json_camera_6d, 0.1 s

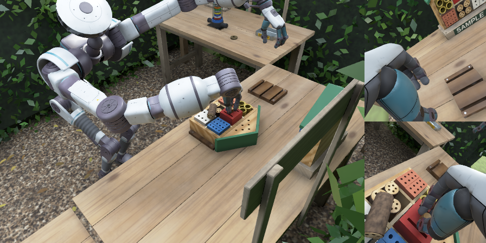R 218 -60 1238, 6 72 69, 49 -63 61, 6, tips 22 44 153, 30 70 155, 6 70 155. L 459 -409 1422, 8 73 68, -68 -46 57, 51, tips 21 -23 153, 30 -94 155, 6 -94 154. Camera 940, -7 -73 -68
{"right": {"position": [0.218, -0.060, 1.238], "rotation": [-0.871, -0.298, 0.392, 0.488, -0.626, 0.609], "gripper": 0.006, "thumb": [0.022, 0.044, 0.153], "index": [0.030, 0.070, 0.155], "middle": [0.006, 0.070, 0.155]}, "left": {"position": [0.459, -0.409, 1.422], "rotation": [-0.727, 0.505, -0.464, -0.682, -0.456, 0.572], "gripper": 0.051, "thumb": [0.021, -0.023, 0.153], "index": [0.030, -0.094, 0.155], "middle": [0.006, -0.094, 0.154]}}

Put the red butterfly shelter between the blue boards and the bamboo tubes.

{"right": {"position": [0.219, -0.047, 1.249], "rotation": [-0.870, -0.298, 0.392, 0.488, -0.626, 0.608], "gripper": 0.000, "thumb": [0.023, 0.060, 0.148], "index": [0.030, 0.059, 0.151], "middle": [0.006, 0.064, 0.152]}, "left": {"position": [0.458, -0.409, 1.421], "rotation": [-0.727, 0.505, -0.464, -0.682, -0.456, 0.572], "gripper": 0.051, "thumb": [0.021, -0.022, 0.153], "index": [0.030, -0.094, 0.155], "middle": [0.006, -0.094, 0.154]}}
